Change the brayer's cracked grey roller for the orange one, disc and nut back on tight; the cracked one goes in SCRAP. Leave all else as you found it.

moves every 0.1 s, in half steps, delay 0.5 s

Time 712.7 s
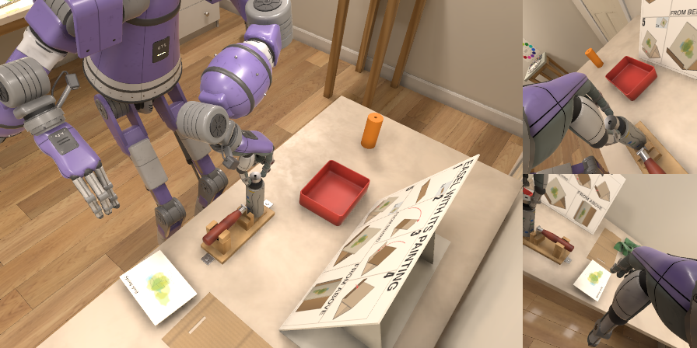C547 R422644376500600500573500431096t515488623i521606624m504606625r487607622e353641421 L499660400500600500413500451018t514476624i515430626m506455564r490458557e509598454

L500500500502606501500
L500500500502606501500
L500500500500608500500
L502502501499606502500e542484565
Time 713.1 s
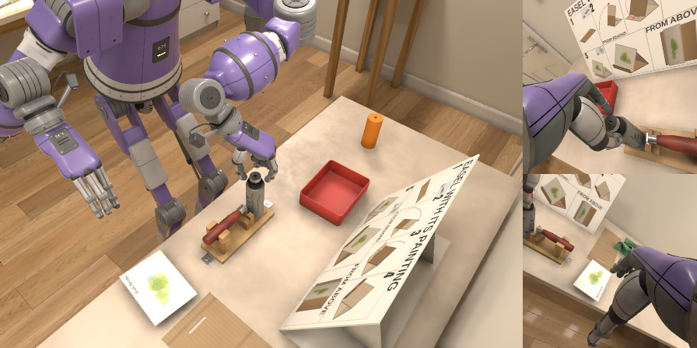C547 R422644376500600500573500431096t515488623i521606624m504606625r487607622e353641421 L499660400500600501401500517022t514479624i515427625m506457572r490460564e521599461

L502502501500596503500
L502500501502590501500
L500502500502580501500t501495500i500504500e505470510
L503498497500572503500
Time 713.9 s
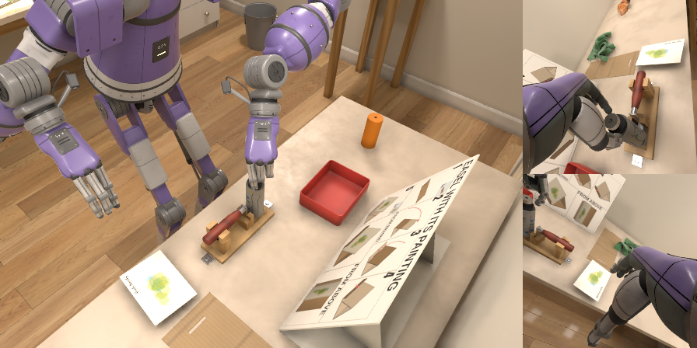C547 R423644376500600500573500431096t515488623i521606624m504606625r487607622e353641421 L499660400501600501511499599023t514480624i515427625m506457574r490460566e541592485

L499500502499534502500t500497500i500504500
L500500500500518500500t500497500
Lt500497500i500502500
Lt499500500i500501500
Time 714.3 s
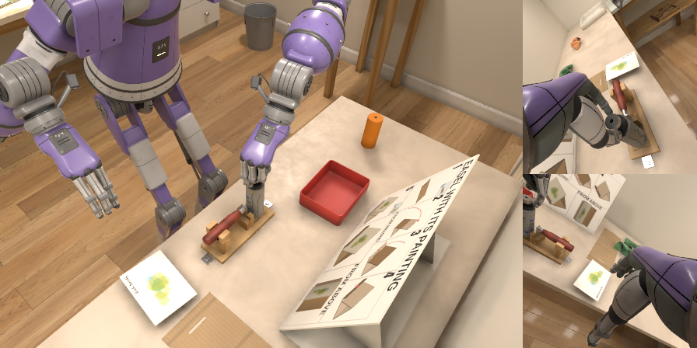C547 R422644376500600500573500431096t515488623i521606624m504606625r487607622e353641421 L499660400501600500557499582016t515475624i515431625m507457574r490460566e540593485

Lt500495499i500506499m500500499r500500499
Lt500491497i501511497m500500497r500500497
L500500500500492500500t501488497i502513496
L500500500500476500500m500500497r500500497
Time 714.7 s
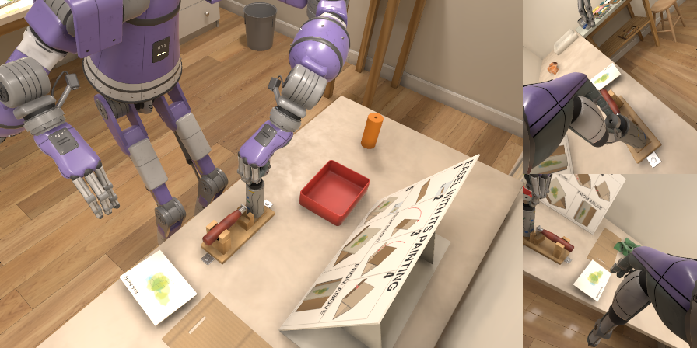C547 R422644376500600500573500431096t515488623i521606624m504606625r487607622e353641421 L499660400500600500577500564011t515472624i515434625m507457574r490460566e539599483

L502500501500458500500t501487497i502512497m500500497r500500497e509462511
L503500500501442498500m500500497
L502500501501434498500m500500497r500500497e503448505
L497502503500430500500e505488510
L499502502499428502500t503488497i502513496m500500497r500499497e505536510
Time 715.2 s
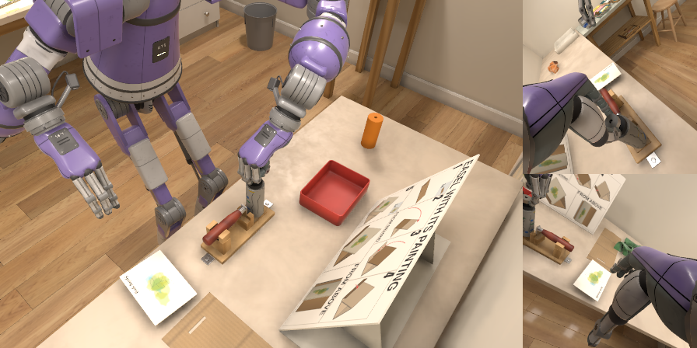C547 R422644376500600500573500431096t515488623i521606624m504606625r487607622e353641421 L499660400500600500572500569009t515471624i516437625m507457571r490460563e539598484

L501500498500424500500e500562503
L501500498500414500500m500500497r500499498
L500500497498402499500
L501500498498398499500i501512496m500499498r500499499
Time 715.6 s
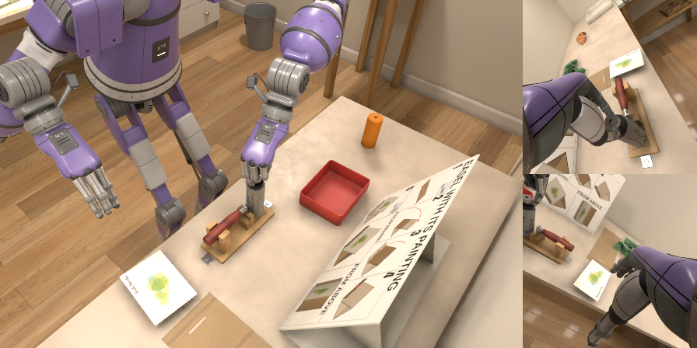C547 R422644376500600500573500431096t515488623i521606624m504606625r487607622e353641421 L499660400501600501541499591008t514470624i516436626m507457568r490460560e540589485

L500500500500396500500e455518436
L501500498500396500500
L500500497501396498500m500499499r500499499e436508427
L498500499501398498500e431506430
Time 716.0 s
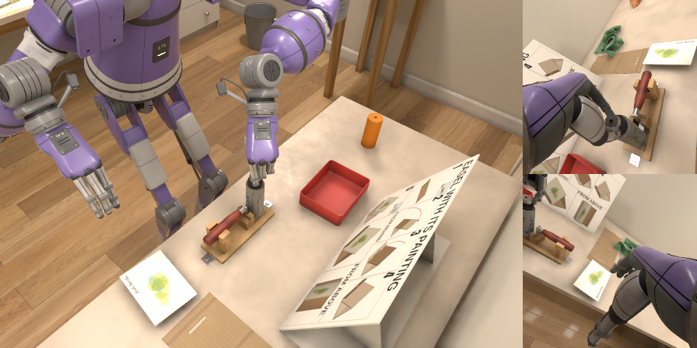C547 R423644376500600500573500431096t515488623i521606624m504606625r487607622e353641421 L499660400500600501483499599009t515470624i516436625m507457565r490459557e540598485

L499500502501396498500e429500435
L499502502501396498500e429506442
L499500502503396500500e429502448
L499500502503396500500e429482450
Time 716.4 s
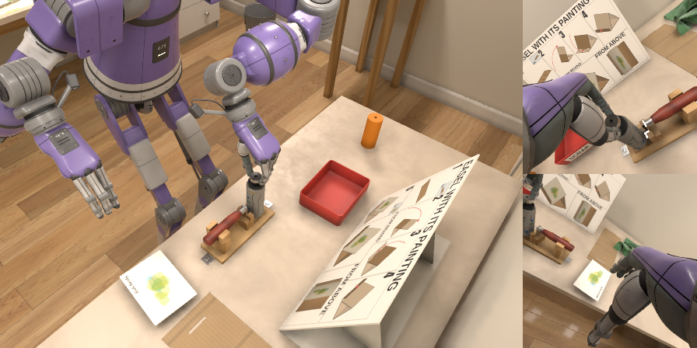C547 R423644376500600500573500431096t515488623i521606624m504606625r487607622e353641421 L499660400499600499415500553009t515470624i516436625m507456563r490458556e529603469

L499500502500398500500t503489497i501510497e433468456
L500500500500420500500t501495499i500504499e446474467
L500500500500446500500t500501500i500499500
Le484494491
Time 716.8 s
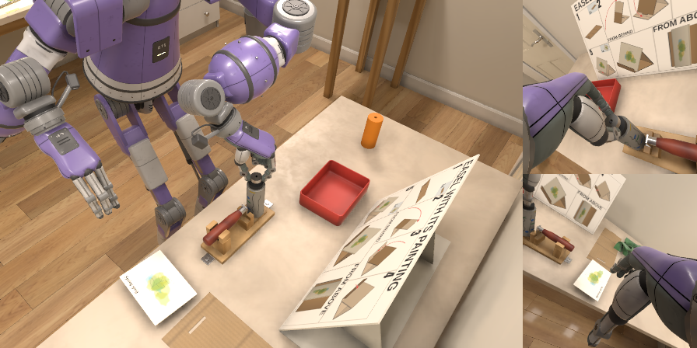C547 R422644376500600500573500431096t515488623i521606624m504606625r487607622e353641421 L499660400500600499400500490010t515470624i516436625m507455562r490457556e518604460

L500500500500500500500t500502500i500498500
L500500500500526500500t500502500i500498500
L500500500500546500500t500505500i500495500m500500501r500500501e531502513
L503500500500572500500t500507500i500494500m500501505r500502505
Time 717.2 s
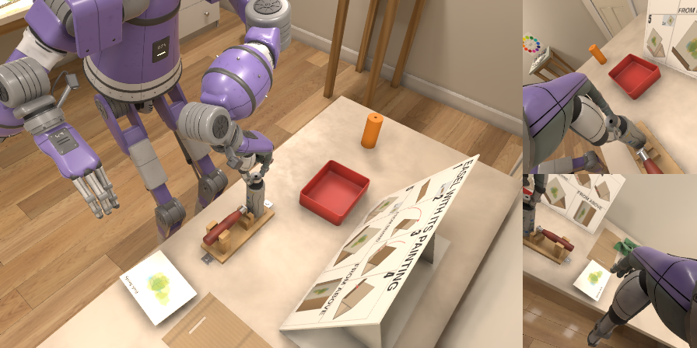C547 R422644376500600500573500431096t515488623i521606624m504606625r487607622e353641421 L499660400500600500427500432010t515471624i515436625m507455562r490457556e504599451

L500502500500594500500t501505500m500501506r500503506e561504533
L502498501500606500500m500500506r500503507e570510547
L500500500500608500500m499500506r500501505e571510552
L500500500500608500500m499500505r500500504
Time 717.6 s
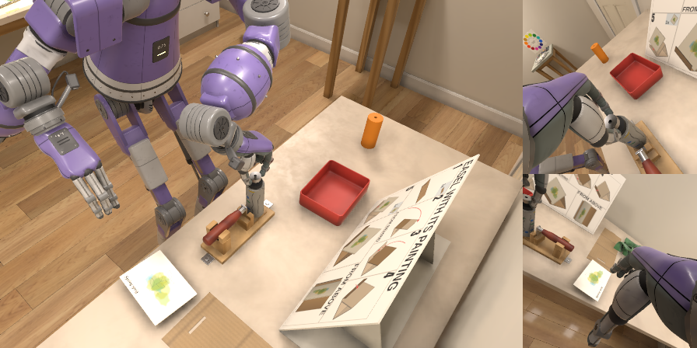C547 R422644376500600500573500431096t515488623i521606624m504606625r487607622e353641421 L499660400500600500423500436014t514473624i515433625m507455562r490457556e504598451

L499502502502606501500m500501504
L499500502502606501500m500500502
L499500502500606500500
L500500500499608502500m500500501
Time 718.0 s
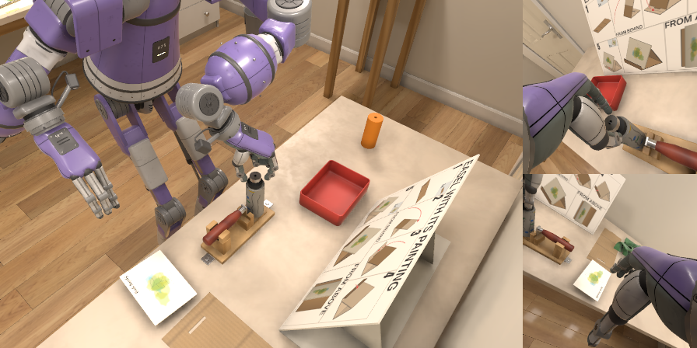C547 R422644376500600500573500431096t515488623i521606624m504606625r487607622e353641421 L499659400500600500400500500022t515479624i515428625m507456569r490460563e515599458

L502500501500606503500e546482566
L502500501502600501500
L501500498502594501500
L501500498500586503500t500495500i500504500e510470519
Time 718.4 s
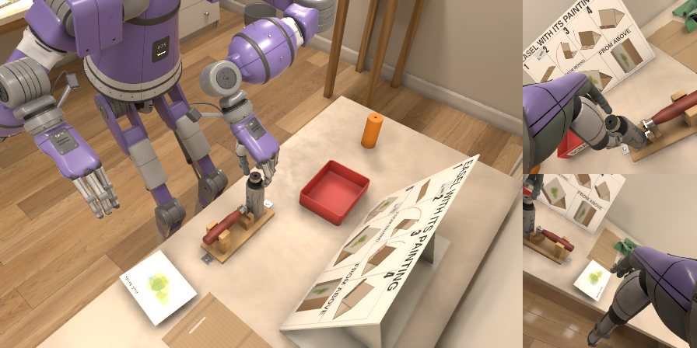C547 R422644376500600500573500431096t515488623i521606624m504606625r487607622e353641421 L499660400501600501429500570022t515479624i515427625m506456574r490460565e530596470

L503498497500576503500
L503498497500568503500t500495500i500504500
L501500496499566502500t500496500i500504500
L501500498500562500500t500496500i500504500
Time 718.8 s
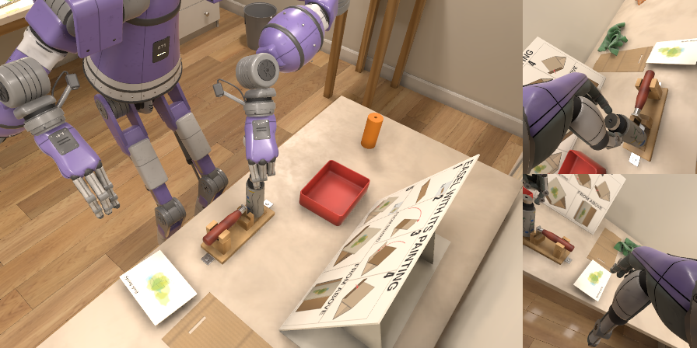C547 R423644376500600500573500431096t515488623i521606624m504606625r487607622e353641421 L499660400501600501496499600022t515479624i515427625m506457574r490460566e539593483

L500500500500556500500t500496500i500504500
L500500500500540500500t500496500i500505500
L500500500499524502500t499500500i500501500
Lt500495498i500505498m500500499
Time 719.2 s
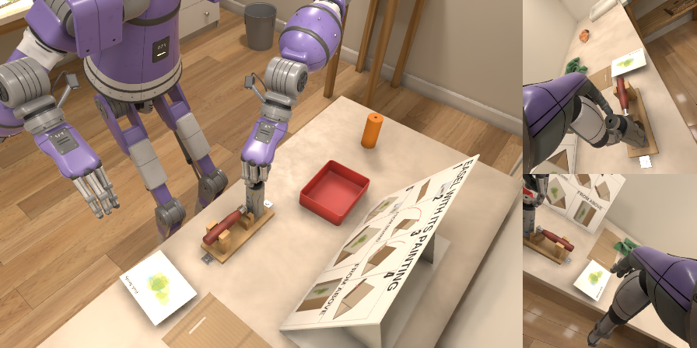C547 R422644376500600500573500431096t515488623i521606624m504606625r487607622e353641421 L499660400500600501548499588015t515474624i515431625m506457574r490460566e541590485

Lt500490497i501510497m500500497r500500497
Lt501487496i502512496
Lm500500497r500500497
L500500500501496498500i502512497m500500497r500500497
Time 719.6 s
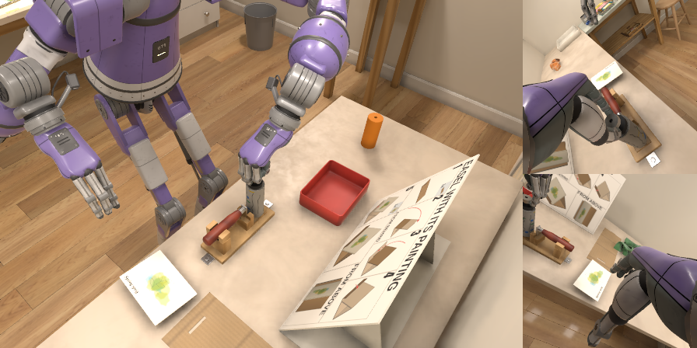C547 R422644376500600500573500431096t515488623i521606624m504606625r487607622e353641421 L499660400500600500575500566010t516471625i515434626m506457574r490460566e539598483

L500500500501484498500m500500497
L500498500500468500500m500500497r500500497
L500498500498448499500m500500497r500499497e508446509
L500500500500436500500
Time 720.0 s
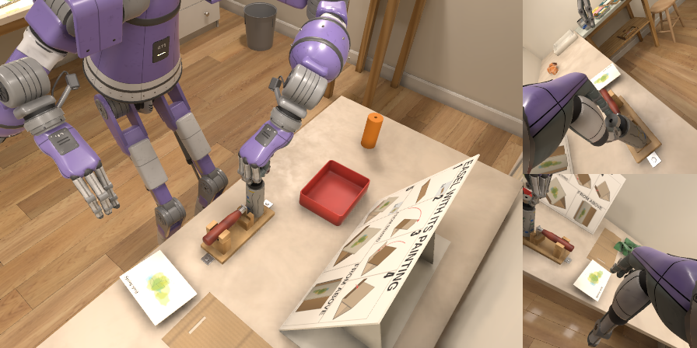C547 R422644376500600500573500431096t515488623i521606624m504606625r487607622e353641421 L499660400500600500577500564009t516470624i516435625m506456572r490460563e539599483

L499500502500434500500m500500497r500499498e503468505
L497500503502430501500e505520510
L499500502500426500500m500500497r500499498e504558508
L501500498498416499500
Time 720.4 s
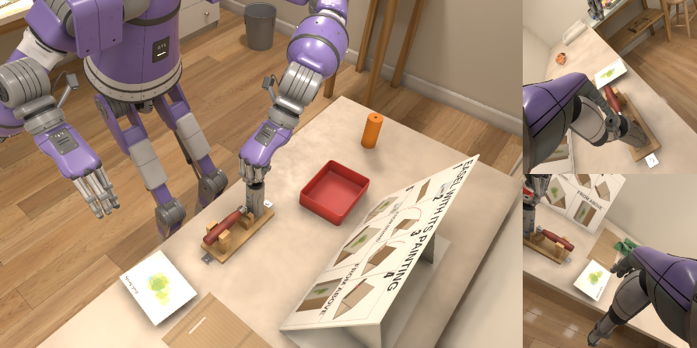C547 R423644376500600500573500431096t515488623i521606624m504606625r487607622e353641421 L499660400501600500560499580009t515470624i516436625m507456568r490460559e540593485

L503500497498404499500
L500500497498400499500t503488497m500499499r500499499
L500500497500396500500
L501500498500396500500e448520432
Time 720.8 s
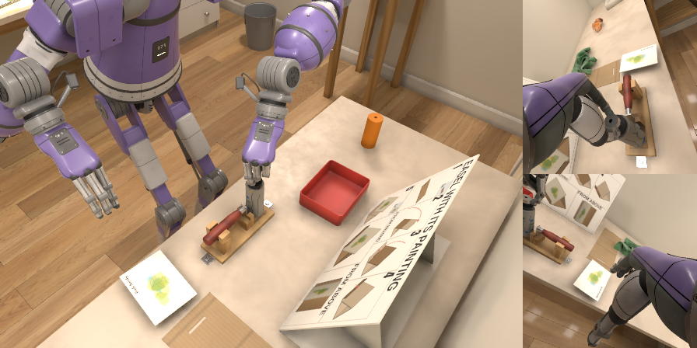C547 R422644376500600500573500431096t515488623i521606624m504606625r487607622e353641421 L499660400500600501522499598009t514470624i516436625m507456565r490459557e541591486

L500500500501396498500e440508428
L498500499501396498500e435508429
L497500500501396498500e431508433
L499500502501396498500e430504440
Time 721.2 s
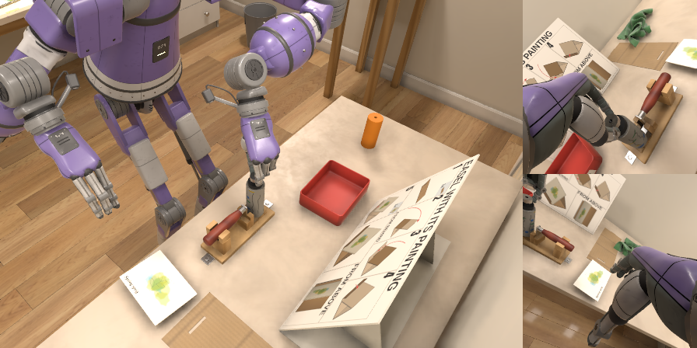C547 R422644376500600500573500431096t515488623i521606624m504606625r487607622e353641421 L499660400500600500447500585009t514470624i516436625m507456563r490457555e535601478

L500500500501394498500e426504445
L500500500503396500500e429488450
L499500502503398500500e433470456
L499500502500408500500t502493498i501506498e440468462
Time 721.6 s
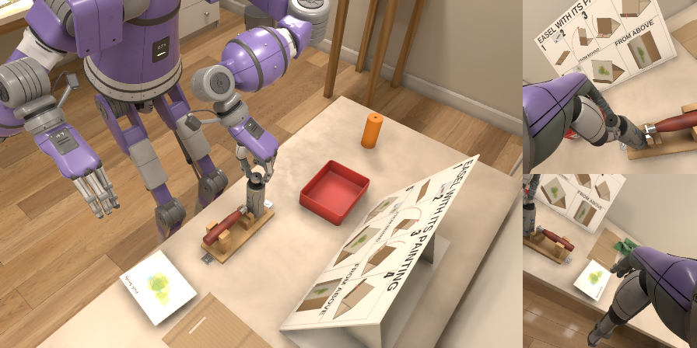C547 R422644376500600500573500431096t515488623i521606624m504606625r487607622e353641421 L499660400499600500406500535009t515470624i516436625m507455563r490457555e526603467

L500498500498434499500t500499500i500501500
L500498500498464499500t500501500i500499500e476492488
L500500500500492500500t500501500i500498500
L500500500500518500500t501502500i500498500
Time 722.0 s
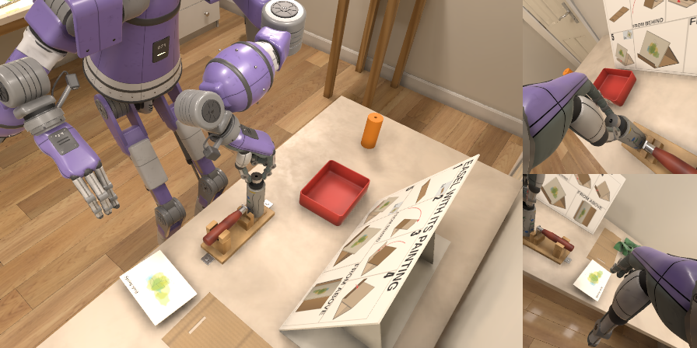C547 R422644376500600500573500431096t515488623i521606624m504606625r487607622e353641421 L499660400500600500408500461009t515470624i516436625m507455563r490457555e512603456

L502502501502538501500t501502500i500497500
L502500501500562500500t501507500i500494500m500501504r500501503e540498518
L500500500500586500500t500506500m500501506r500503506e555506528
L500500500500600500500m500500507r500502508e566510540
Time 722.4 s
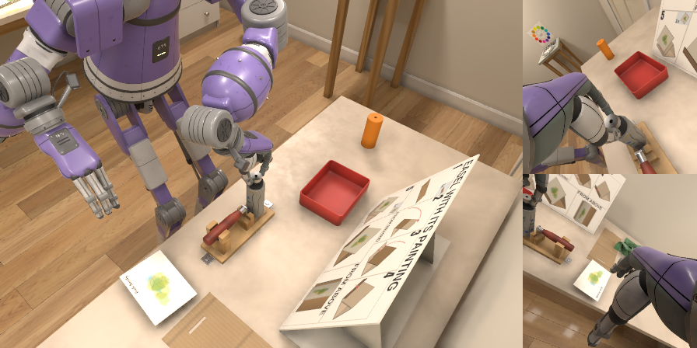C547 R423644376500600500573500431096t515488623i521606624m504606625r487607622e353641421 L499659400500600500431500428012t514472624i516434625m507455563r490457555e502598450

L500500500502606501500i499499500m500500506r500502506e571510550
L500500500500606500500t500501500m500500505r500500505
L500502500500608500500m500500504
L499500502502610501500
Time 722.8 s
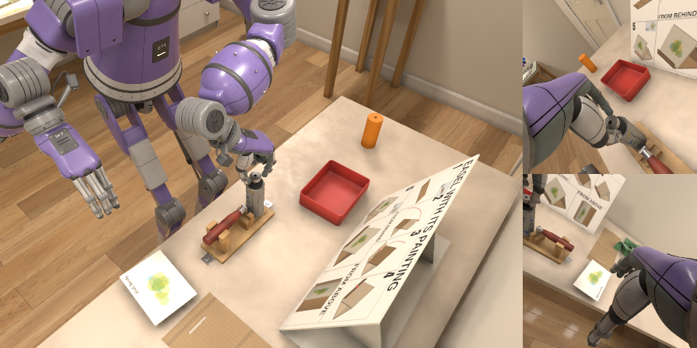C547 R422644376500600500573500431096t515488623i521606624m504606625r487607622e353641421 L499659400500600500411500455018t515476624i516430625m507456565r490458557e507597453

L499500502502608501500
L500500500500608503500
L502500501500606503500
L502500501502602501500e539480559
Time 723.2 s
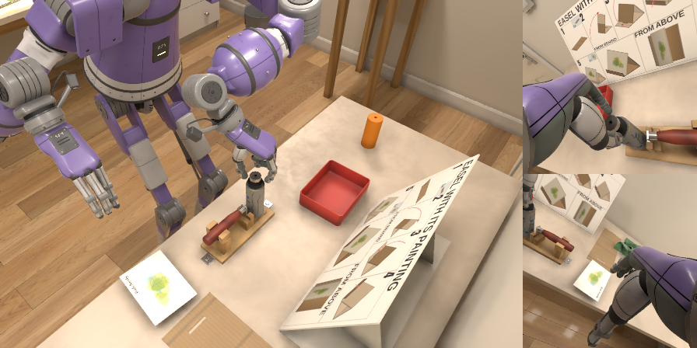C547 R423644376500600500573500431096t515488623i521606624m504606625r487607622e353641421 L499660400501600500404501530022t515479624i515427625m507456572r490460565e521598462

L500500500502594501500
L501500498500586503500t500498500i500502500e515472526
L503500500500578503500t500495500i500505500e505472510
L503498497499570502500i500505500
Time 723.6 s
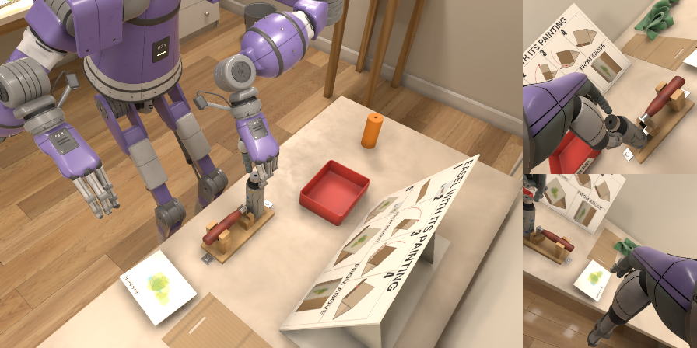C547 R422644376500600500573500431096t515488623i521606624m504606625r487607622e353641421 L499660400501600501455500589022t515479624i515427625m507456574r490460566e535595476

L502498494499566502500t500496500i500505500
L503502497502564501500t500496500i500505500
L501500498500562500500t500496500i500505500
L499500502499548502500t500496500i500501500
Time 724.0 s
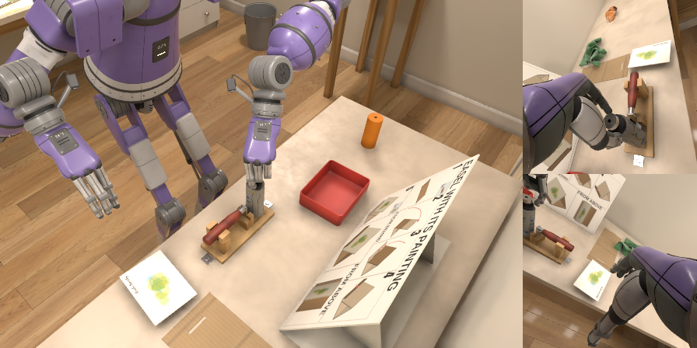C547 R422644376500600500573500431096t515488623i521606624m504606625r487607622e353641421 L499660400501600501521499598021t515478624i515428625m507456574r490460566e540591485

L499500502499528502500t500496500
L500500500500514500500t500498499i501505499
Lt500494498i501511497m500500498r500500498
Lt500489497i502516496m500500497r500500497
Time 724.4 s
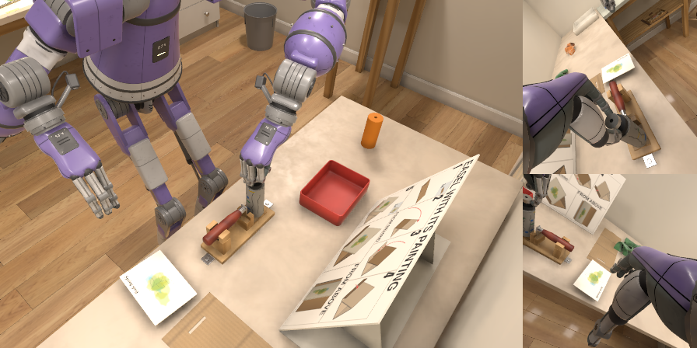C547 R422644376500600500573500431096t515488623i521606624m504606625r487607622e353641421 L499659400501600501563499577013t515473624i515434626m507456574r490460566e540593485

Lt501488497i502514496m500500497
Lm500500497r500500497
L502500501500488500500m500500497r500500497
L502500501500472500500m500500497
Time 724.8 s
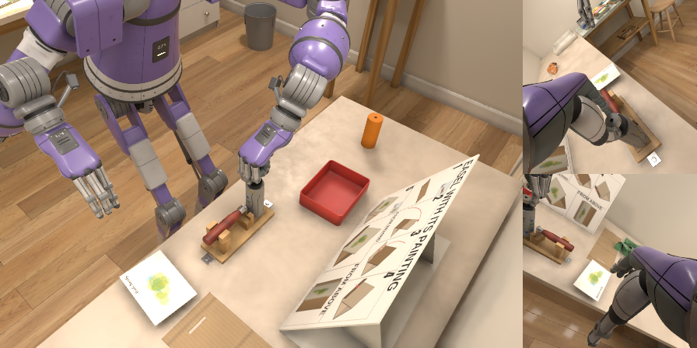C547 R422644376500600500573500431096t515488623i521606624m504606625r487607622e353641421 L499659400500600500577500564010t515471624i515435626m507456574r490460565e539599483

L502500501500456500500m500500497r500500497e510456513
L500500500500442500500
L499500502500436500500m500500497r500499497e503454505
L499500502500434500500e502480504
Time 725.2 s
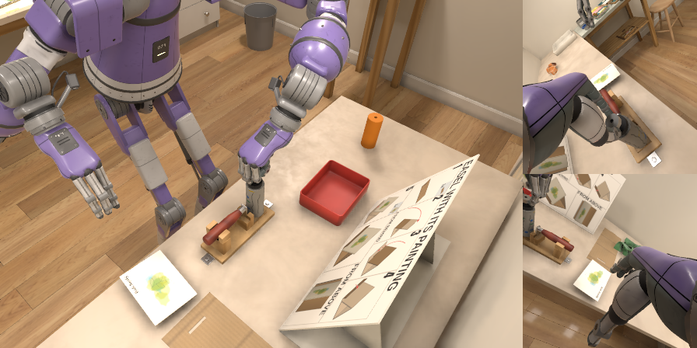C547 R422644376500600500573500431096t515488623i521606624m504606625r487607622e353641421 L499660400500600500577500564009t515471624i515437625m507456570r490460562e539599483

L499500502500432500500t502487496m500500497r500499498
L500500500500428500500
L501500498500420500500
L500500497500406500500m500499499r500498499
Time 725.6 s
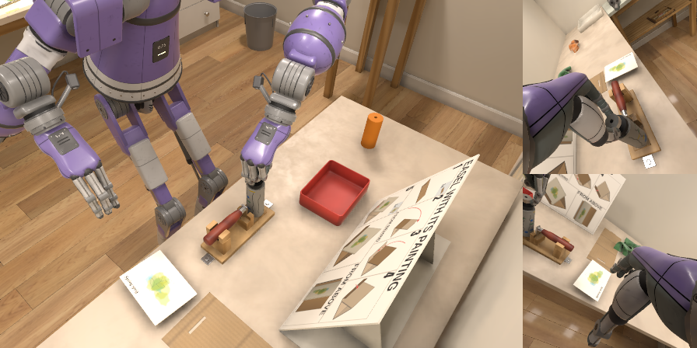C547 R422644376500600500573500431096t515488623i521606624m504606625r487607622e353641421 L499660400500600500545500589009t515471624i515437625m507456566r490459558e540589485

L500500497498400499500e469518450
L498500499498400499500
L498500499498400499500t504488497e449514433
L498500499500402500500
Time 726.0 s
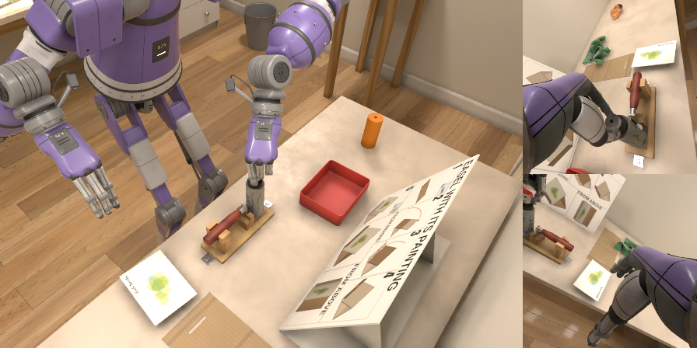C547 R423644376500600500573500431096t515488623i521606624m504606625r487607622e353641421 L499660400500600501494499600009t514471624i515437625m507456564r490458556e540590484

L498498499501420498500
L497500500501444498500
L497500500501470498500
L497500500502490501500
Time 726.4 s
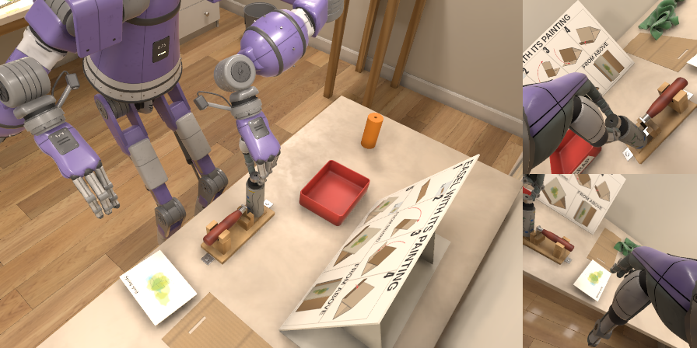C547 R422644376500600500573500431096t515488623i521606624m504606625r487607622e353641421 L499659400500600500436500577010t514471624i515437625m507455563r490457556e534593476

L498500499502498501500
hold
hold
L498486499e500484497
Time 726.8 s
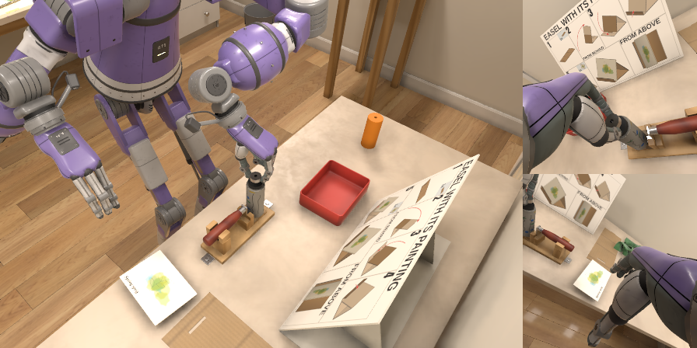C547 R423644376500600500573500431096t515488623i521606624m504606625r487607622e353641421 L499659400501600499407501535010t516471624i515437625m507455563r490457556e525597465

L500470503
L507462522t501487497
L518470544
L525506560
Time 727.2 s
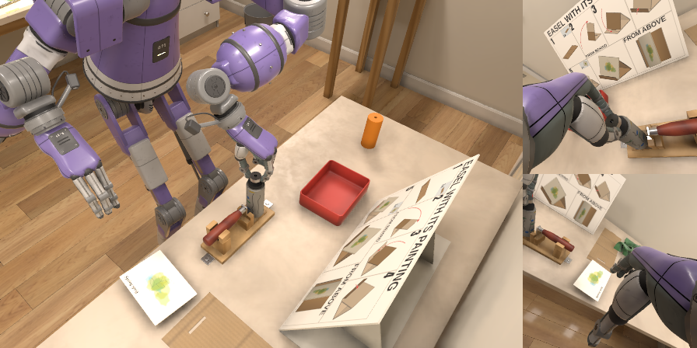C547 R423644376500600500573500431096t515488623i521606624m504606625r487607622e353641421 L499659400501600500406500533010t516471624i515437625m507455563r490457556e524597464

L528546569
L526570572e538532551
L525572569e532530548
L527574570e529532549
